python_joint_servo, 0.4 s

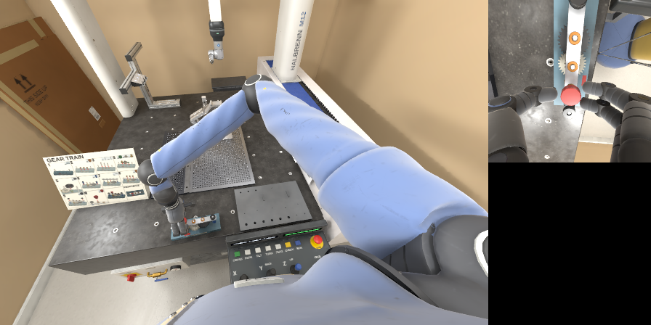R joints 85 2 -114 108 -68 -12 18, 522 157 79, 0 1 -100, -100 7 0, 38, tips 0 -31 159, 15 29 159, -15 29 160. Torso joints 922. Base. Camera 133 -24 873, 63 -19 -75, -28 -96 0
arm.servo_j([1.479, 0.042, -1.988, 1.880, -1.188, -0.217, 0.311])
arm.gripper.move(0.038)
arm.move_thumb(0.000, -0.031, 0.159)
arm.move_index(0.015, 0.029, 0.159)
arm.move_middle(-0.015, 0.029, 0.160)
torso.move(0.922)
base.move(0.000, 0.000, 0.000)

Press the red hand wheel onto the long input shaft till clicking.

arm.servo_j([1.491, 0.044, -1.976, 1.892, -1.198, -0.206, 0.321])
arm.gripper.move(0.041)
arm.move_thumb(0.000, -0.032, 0.159)
arm.move_index(0.015, 0.030, 0.160)
arm.move_middle(-0.015, 0.030, 0.160)
